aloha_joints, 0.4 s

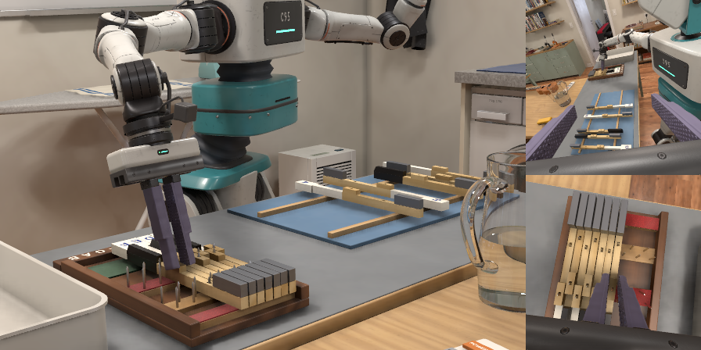R joints 96 87 -112 42 -70 63 -26, 358 -807 60, 30 -12 -95, -38 -93 0, 16. L joints 73 51 -16 87 -43 106 -42, 382 221 466, -12 -92 -38, -97 18 -13, 128. Torso joints 312. Base. Camera 970 -1731 423, -45 87 -22, 89 45 -3
[1.274, 0.891, -0.277, 1.510, -0.756, 1.847, -0.728, 1.00, 1.682, 1.510, -1.951, 0.732, -1.221, 1.099, -0.455, 0.12, 0.312, 0.000, 0.000, 0.000]

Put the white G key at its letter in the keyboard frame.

[1.275, 0.891, -0.277, 1.510, -0.756, 1.847, -0.728, 1.00, 1.770, 1.573, -1.881, 0.862, -1.384, 1.174, -0.353, 0.12, 0.312, 0.000, 0.000, 0.000]
